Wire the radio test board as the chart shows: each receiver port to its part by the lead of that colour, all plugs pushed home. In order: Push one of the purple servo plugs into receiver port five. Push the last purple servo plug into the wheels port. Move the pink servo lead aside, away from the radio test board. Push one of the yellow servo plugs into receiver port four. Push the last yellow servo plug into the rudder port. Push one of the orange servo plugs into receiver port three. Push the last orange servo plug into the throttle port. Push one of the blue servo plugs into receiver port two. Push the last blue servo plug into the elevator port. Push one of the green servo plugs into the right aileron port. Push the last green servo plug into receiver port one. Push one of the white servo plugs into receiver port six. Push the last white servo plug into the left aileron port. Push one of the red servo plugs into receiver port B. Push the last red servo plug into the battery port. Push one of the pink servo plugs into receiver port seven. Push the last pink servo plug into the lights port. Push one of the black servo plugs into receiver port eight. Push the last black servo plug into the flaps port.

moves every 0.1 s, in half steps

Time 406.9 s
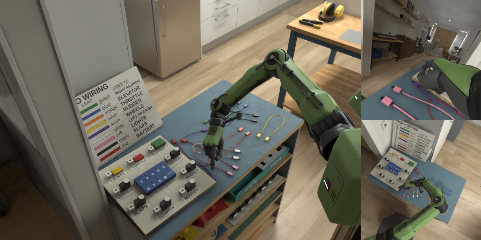C541 R526754474508592461450469419000t533579594i529610621m505541564r490538559e586672518

R489506506520476519500
R489510506520476521500
R489516504522476520500
R492524502520480517500
R500534502516490511500
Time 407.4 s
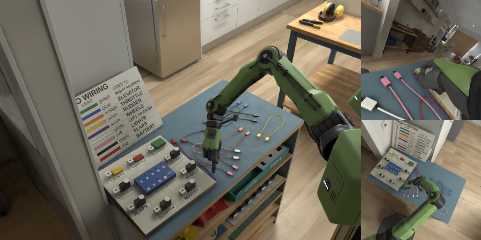C541 R524758476499597477471478407000t533579594i529610621m505541564r490538559e578666514

R505532503510500508500
hold
R502504500
hold
hold
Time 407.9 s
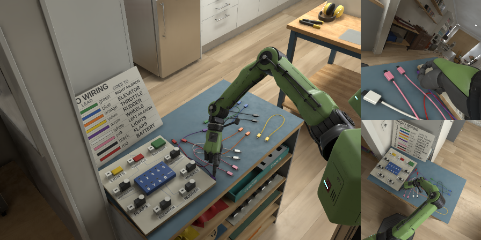C541 R524762476495598481472481406000t533579594i529610621m505541564r490538559e578667515

hold
hold
R500502500502500500500
R500506500
R502510498502502500500
R502510498502502502500
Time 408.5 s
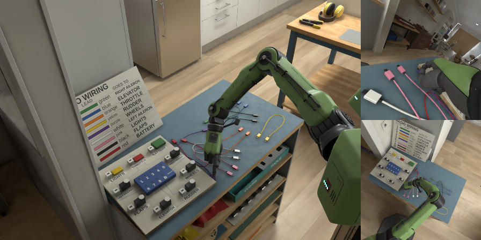C541 R524763476495598483471482406000t533579594i529610621m505541564r490538559e578667514

R502508500502502502500
R500506500
R500504500
hold
hold
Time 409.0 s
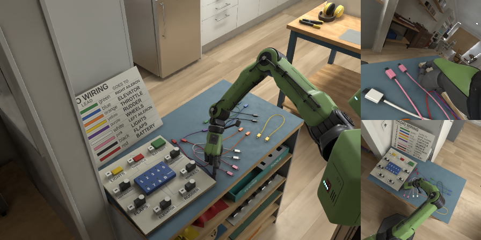C541 R524765477495599484470483406000t533579594i529611621m505541564r490538559e578668515

R500500500502500500500
hold
Ri500499501
hold
R505504503500500500500i500498501
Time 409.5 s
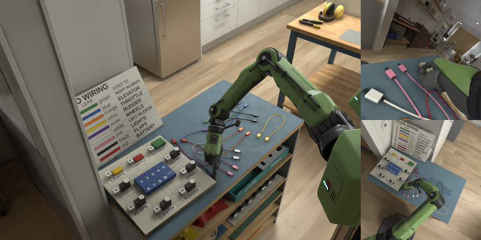C541 R524765477495599484470483406000t533579594i529611621m505541564r490538559e578668514

R509506504498498500500i500499500
R516508509496496499500
R521508512493496497500i501497501
R521506516493496497500i500496502
R519504515493494497500i500495502
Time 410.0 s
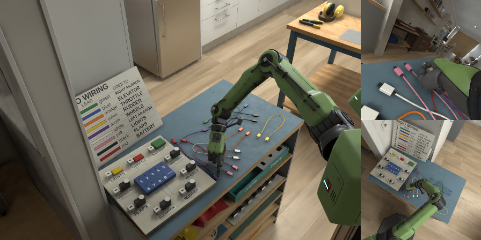C541 R528766479496598479473479406000t533579594i529610621m505541564r490538559e580670516

R514496509493494497500i500499500
R507488505493494497500
R500478502493494497500i500502499
R498476500495494497500
R498474498495496497500
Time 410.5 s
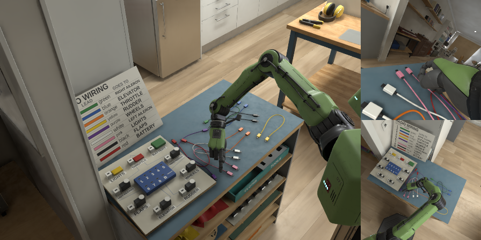C541 R530762480500596473477473406000t533579594i529610621m505541564r490538559e580670516

R498474498493496497500
R498474498493496497500
R498476500495496497500
R498484500498496498500
hold
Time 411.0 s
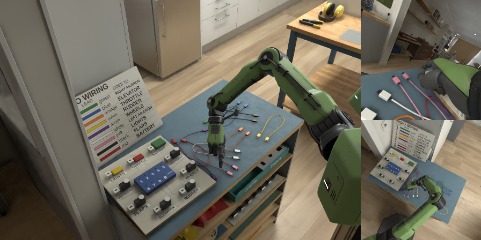C541 R529757480503595469480470407000t533579594i529610621m505541564r490538559e579668515

hold
hold
R486488491500502502500
R474482483505504503500
R474500483511508504500
R485528487513512504500
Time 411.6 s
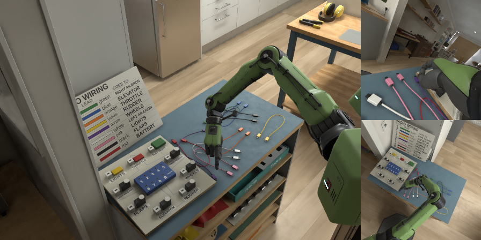C541 R525756477500596474477474406000t533579594i529610621m505541564r490538559e578666515

R492540491513512506500
R499536496511510504500
R502522498507506503500
hold
hold
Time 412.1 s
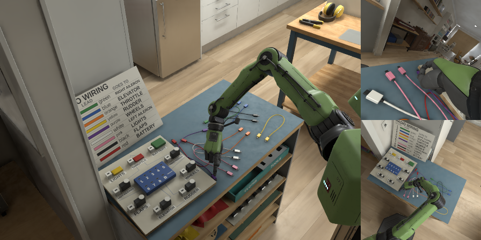C541 R525762477496598480472480406000t533579594i529610621m505541564r490538559e578667515

hold
R500502500
R500506500502500502500
R502508500502502502500
R502508500502502500500
R502510500502502500500
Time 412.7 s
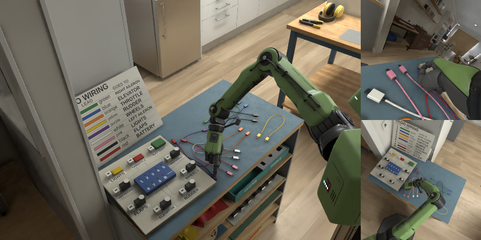C541 R525764477496598482471481406000t533579594i529610621m505541564r490538559e578668515

R502508500504502501500
R502506500
hold
hold
hold
R503504504i500499501
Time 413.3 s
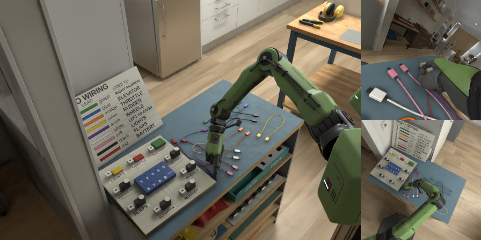C541 R525765477495598483470482406000t533579594i529611621m505541564r490538559e578668515

R507506507498498498500
R514508509495496497500i500498501
R517508513493494497500i501497501
R519508515493494497500i501496501
R520504517493494497500i501495502
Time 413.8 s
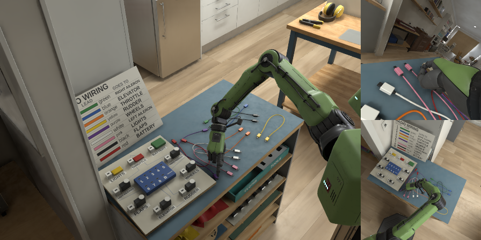C541 R529766480497598478473478406000t533579594i529611621m505541564r490538559e580671516

R514496511493494497500
R505486505493494497500i499500500
R500480500493496497500i500501499
R498476500493496497500
R498474500493494497500
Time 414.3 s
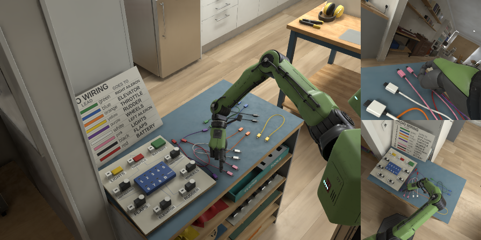C541 R531763481500596472476473407000t533579594i529609621m505541564r490538559e581671516

R498474498493494497500
R498474498493494497500
R498476498
R498484500498498498500
hold
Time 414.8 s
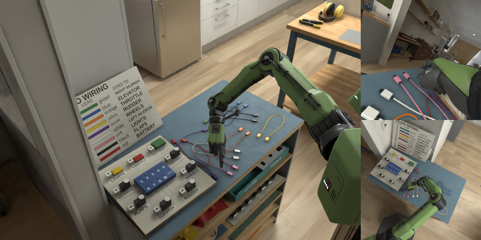C541 R530757481503595468480469407000t533579594i529610621m505541564r490538559e580669516

hold
hold
hold
R486490491500500502500
R474484483505502503500
R474502481511506504500
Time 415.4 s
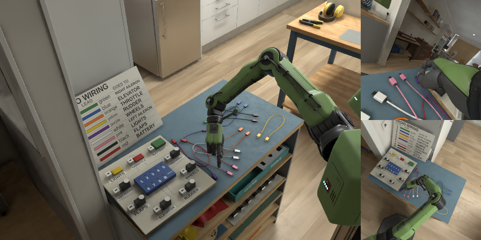C541 R527755479502595470479471407000t533579594i529610621m505541564r490538559e579668515

R485528487515512505500
R497540493515512505500
R502536498513508506500
R502520498507504503500
R500508498502502502500
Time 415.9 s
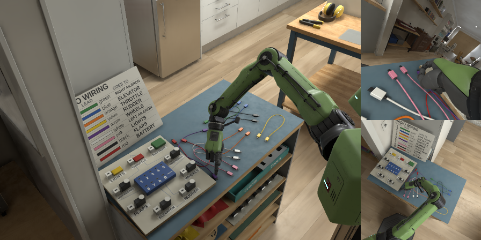C541 R526763478497598479473479406000t533579594i529610621m505541564r490538559e578668515

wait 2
R500500500
hold
R500502500
R500506500
R502508500502502500500
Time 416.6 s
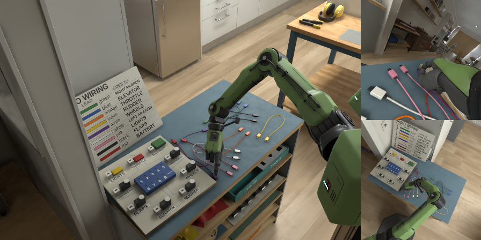C541 R526764478496598480473480406000t533579594i529610621m505541564r490538559e578668515

R500508500504502501500
R502506500
R502508500502502502500
hold
R500502500
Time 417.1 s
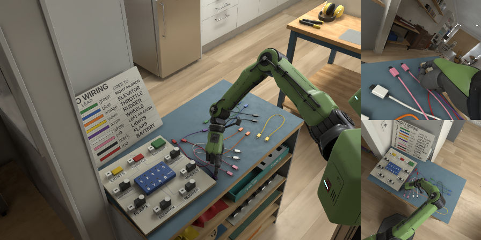C541 R526765478495598482472481406000t533579594i529610621m505541564r490538559e579668515

Ri499499501
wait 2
R504504499500498500500
R511506502498498498500
R517508503495496497500
R523508504493494497500
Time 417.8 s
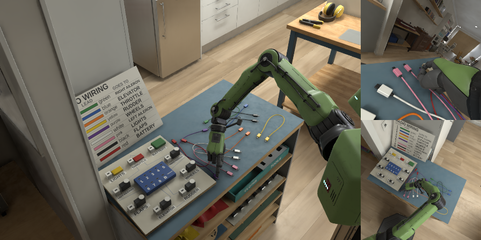C541 R528766478496598480473479406000t533579594i527612621m505541564r490538559e579670516

R525508503493494497500i501497501
R523506504491494498500i501496501
R517498503493494497500i501497501
R507486503493494497500i501500500
R500478500493494495500
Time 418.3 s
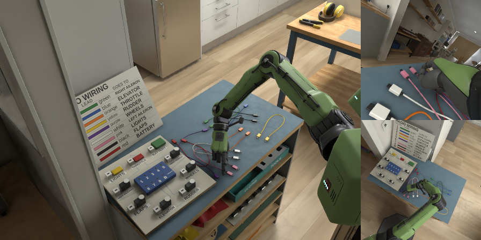C541 R532765479500596472478473406000t533579594i529609622m505541564r490538559e581672517

R498474498493494497500i500501500
R498476498493494497500
R498476500493494497500
R498474500493496497500
R498476498495496497500
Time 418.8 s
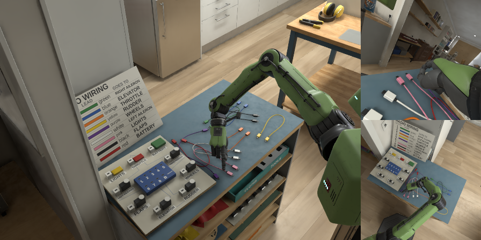C541 R532758479503594467481468407000t533579594i529609622m505541564r490538559e580670516

R498484498
hold
R500500500500500500500
R502500500
R500502498
R485508495509506502500
R467516490518512507500
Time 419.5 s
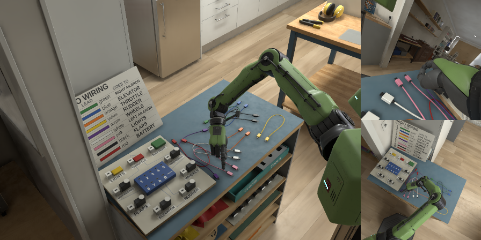C541 R531757478504594467482468407000t533579594i529609622m505541564r490538559e580669516

R460518485522516508500
R465520486522516508500
R480522492518512507500
R495524497511508504500
R502522500507504503500
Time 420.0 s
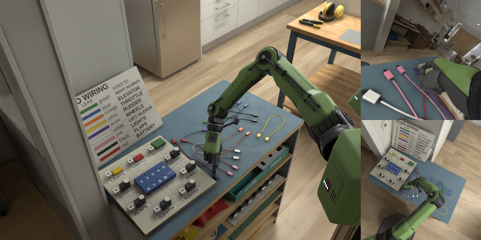C541 R524763477496599484471483406000t533579594i529609622m505541564r490538559e577666514

R502516500506504501500
R500508498
R500502498
hold
hold
hold
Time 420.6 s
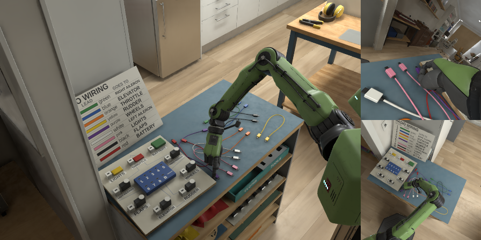C541 R524766477495599487470486406000t533579594i529609622m505541564r490538559e576667514

R505502505496498501500
R511504512494496499500
R516504517493494497500
R516502517493494497500
R510494510493496497500
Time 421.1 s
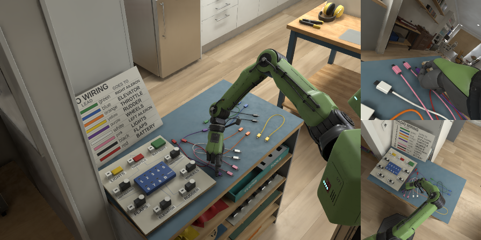C541 R527766479496598482473482406000t533579594i529609622m505541564r490538559e578669515

R502484502493496497500
R498476498496496499500
R495476497496496499500
R496474499495496497500
R495474497493496497500
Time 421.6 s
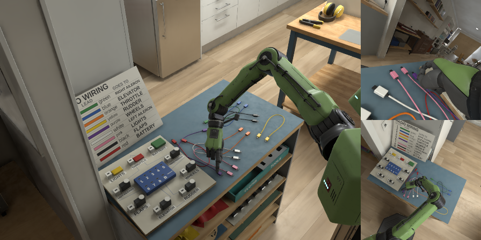C541 R526760479499597477476477406000t533579594i529609622m505541564r490538559e578667515

R493474497493496497500
R496478499495496497500
R498484498
hold
hold
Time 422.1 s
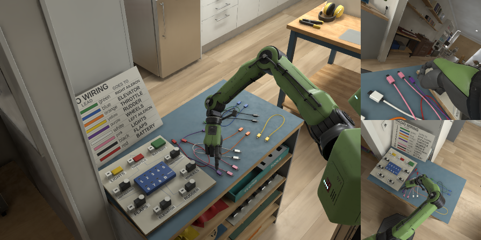C541 R526756479501597474478475406000t533579594i529609622m505541564r490538559e578666514

hold
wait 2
R500500500t500498502i499500500
Rt499484517i496500501m500500501
Rt494457530i491498502m501501505r500501502
Rt487432528i489496502m501500506r500501504
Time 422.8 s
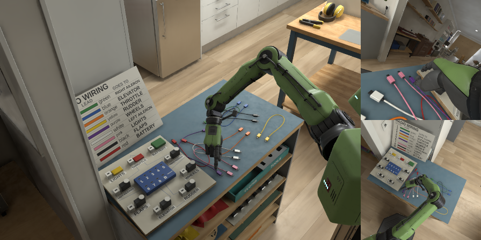C541 R526756479501597474478475406008t530553618i523609623m506541567r490538560e578666514

Rt487432514m501502508r500501505
Rt488450500i495498500r500501505
Rt493472495m500503504r500502504
hold
Rm500501501
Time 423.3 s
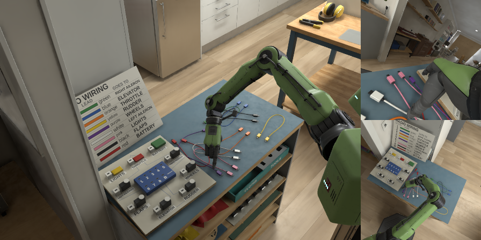C541 R526756479501597474478475406069t516489623i516602625m506544574r490540566e578666514

Rt499498500
hold
hold
R500502488501506494500t500514502i499493501
R498506478502514487500t500517501i499488501
R497506476502520481500t500514499i500491500
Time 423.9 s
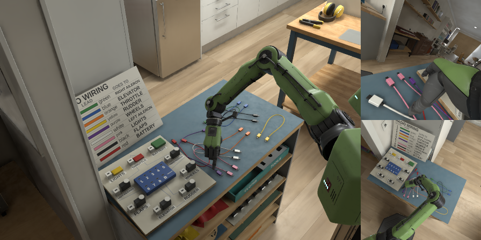C541 R526757477504597474472477407055t515499625i515594627m506544574r490540566e577666514

R498504480504522477500t500509493
R499502484504524477500t500510486i500495490
R501504484504524477500t501510484i500491485
R501504484504524479500t501511488i501489483
R501504484504522479500t501512495i501490490
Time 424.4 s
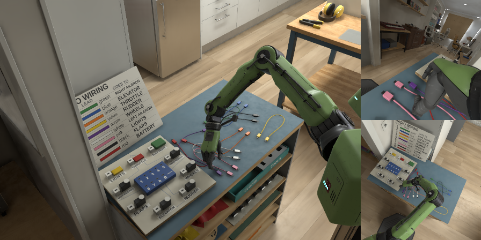C541 R526758473518595475452486413033t516514610i515581614m506544574r490540566e575664512

R500504480504520481500t501510498i502490496
R497506476503518485500t501511499i501490499
R499504482502512491500t501507500i501492500
hold
Rt500499500i500499500
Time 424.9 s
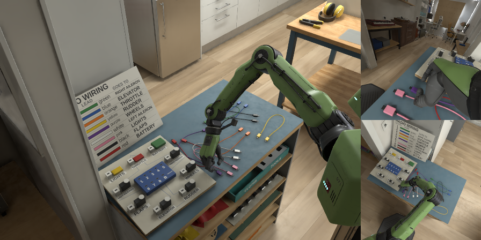C541 R526759468526593474439495421010t518530607i517566608m506544574r490540566e572662511

Rt499494499i501496499m500500499r500500499
Rt499498500i500497500m500499500r500499500
Rt500499500i500499500
Rt500504499i500498499m500500498r500500498
Rt501502500i500499500m500501500r500501500
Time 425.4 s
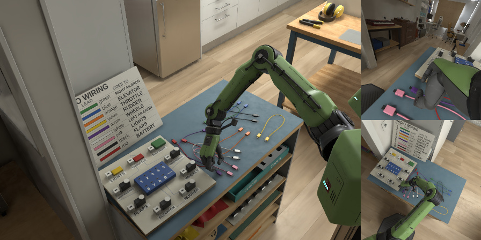C541 R526759468526593474439495421011t517528606i518564607m506543574r490540566e572662511

R507510497502504500500t500502499i500497499m500501500r500501499
R515522491502510498500t500501501i500501501r500500501
R515528491504512499500m500500501
R509528494506510501500
R502524498509506502500
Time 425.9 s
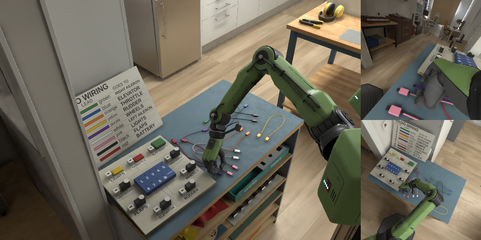C541 R528764467524594475433498425009t517530607i518564608m506544574r490540566e573664512

R500518498509504502500
R500510498
hold
hold
hold
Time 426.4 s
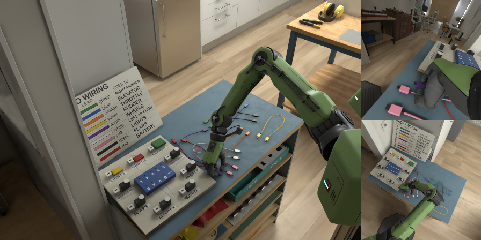C541 R528766467523595478432500427009t517530607i518564608m506544574r490540566e573664512

Rt500505500i500495500
hold
Ri500495500
Ri501495500
R500500500t501499499i501498499m500500499
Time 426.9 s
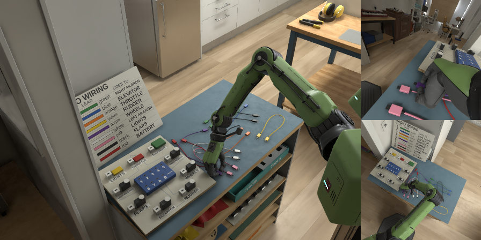C541 R528766467523595478432500426002t517534607i518559609m507544574r490540566e573664512

Rt501502498i501495497m500500497r500500498
R500494500498498498500t501504498i501495497r500500497
R500488500495496497500m500500497
R500478498491496496500m500500497r500500497
R500472498489494494500m500500497r500500497
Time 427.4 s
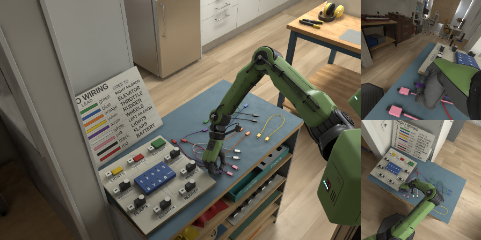C541 R528764467525594476434499425002t518534606i519558608m507544570r490540563e573664512

R500466500487492494500m500500497
R500464500489492494500m500500497r500500497
R500476500493496495500
Ri500495498m500500497r500501498
hold
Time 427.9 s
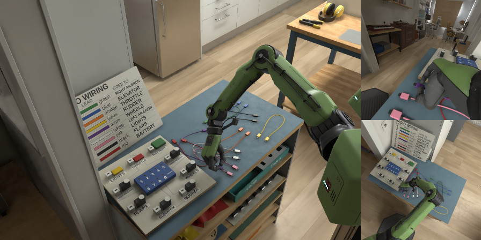C541 R529758466530590470437495422002t518534607i518557608m507544565r490541558e573663511

hold
Rt500505498m500501498r500501499
R500492500498498498500
R500478498493496497500
R500464498491494496500
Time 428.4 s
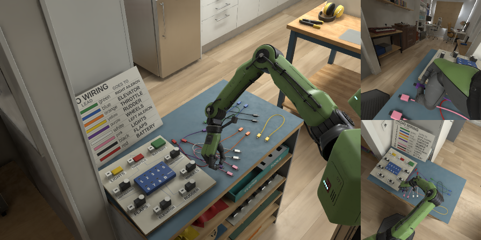C541 R528755466532589468438494421003t518534607i518557608m507545563r490542557e573662511

R500454498488492492500
R502460500491494494500
R502478500493496497500
R502494500
hold
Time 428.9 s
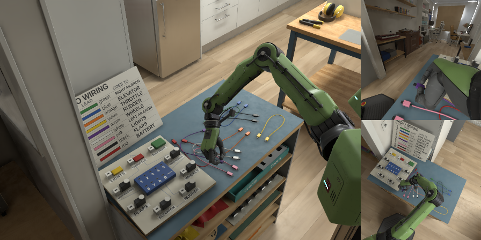C541 R529748466536586464441491420003t518534607i518557608m507545563r490542557e574660511

hold
R500500498 B497500505
B489500519
B478499538
R504498497 B469498555
B466498562
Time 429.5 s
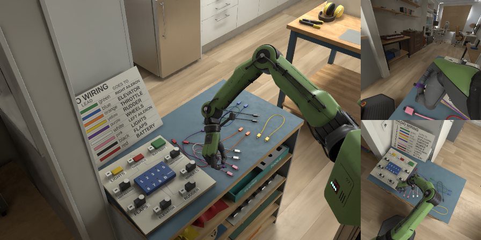C541 R531749458539586467448491415003t518534607i518557608m507545563r490542557e572660507

R502498498 B468498558
B476499545
B487499525
hold
R496502501
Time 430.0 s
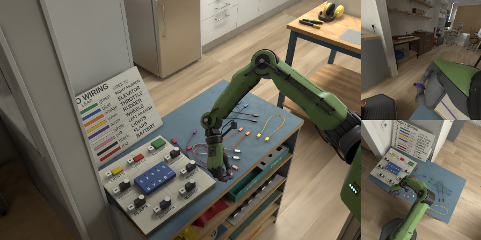C541 R534748446543586472459491409003t518534607i518557608m507545563r490542557e569660500

hold
hold
hold
hold
hold
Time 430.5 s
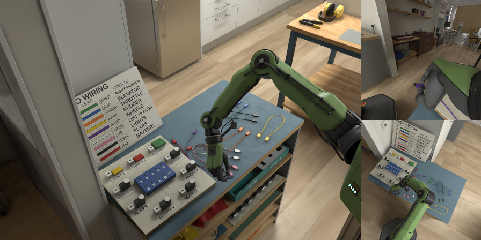C541 R534748446543586472459491409003t518534607i518557608m507545563r490542557e569660500

R482500493504504511500
R467500488508506521500
R467500486508500529500
R475504488505494534500
R484508489499492535500
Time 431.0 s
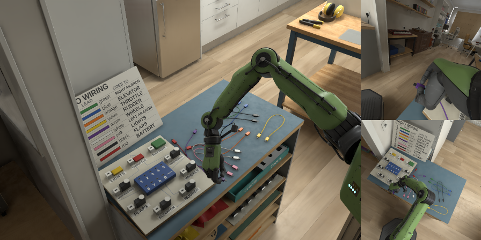C541 R528749444526593476461488409003t518534607i518557608m507545563r490542557e569659500

R488510490497496535500
R489514486499502535500
R488518480503508534500
R486518478506514531500
R486518480510518529500
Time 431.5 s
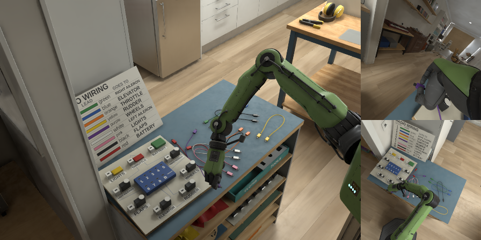C541 R523753441497597477463478410003t518534607i518557608m507545563r490542557e575664505

R489516486513520526500
R492512489515522524500
R495508493516524521500
R500506498516524521500
R502502502516524519500
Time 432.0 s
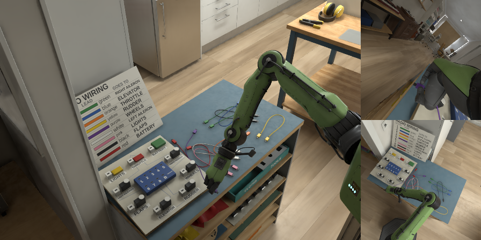C541 R520756439476597492452480415003t518534607i518557608m507545563r490542557e578667508

R505498507516528517500
R509494513513530516500
R511494516511530512500
R512494518504532509500
R511496516495534505500
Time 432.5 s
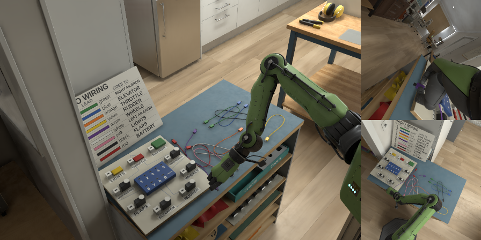C541 R522755443463592511432481429003t518534607i518557608m507545563r490542557e581672510

R509500513486532501500
R502506510481526496500
R497516507480516490500
R494524503483508485500
R496518501489502488500
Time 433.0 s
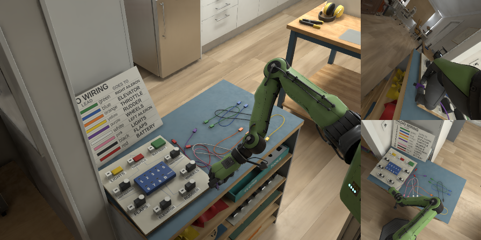C541 R523757445468595505419476446003t518534607i518557608m507545563r490542557e585678513

hold
hold
hold
hold
hold
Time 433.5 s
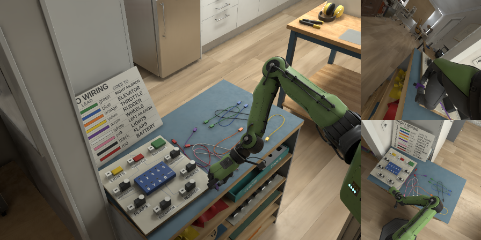C541 R523758445472596502418478447003t518534607i518557608m507545563r490542557e584676512

R500508502504500491500
R500516502507500482500
R500520500508500480500
R500520498507500482500
R500518500504500487500
